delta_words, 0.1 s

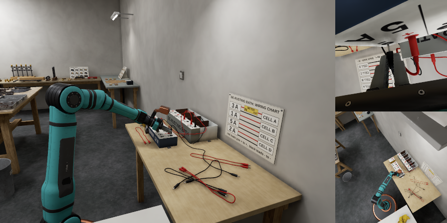R 21 516 1279, 89 45 2, -2 0 100, 10. Camera 619, 0 28 96, 100 -1 0

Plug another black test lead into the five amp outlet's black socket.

R down 5 close 10
